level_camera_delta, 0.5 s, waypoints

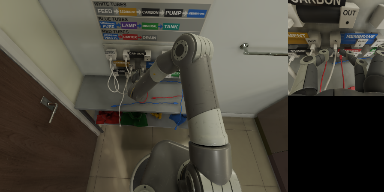R -9 776 651, 11 44 89, 99 0 -12, 20, tips 0 -23 176, 30 123 158, 0 20 178, -30 124 157. Base. Head 22 60. Camera 1770, 0 86 50, 100 0 0

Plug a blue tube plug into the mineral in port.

R508480427476524509499t500500500i500502498m500500500r500500500 B500500500
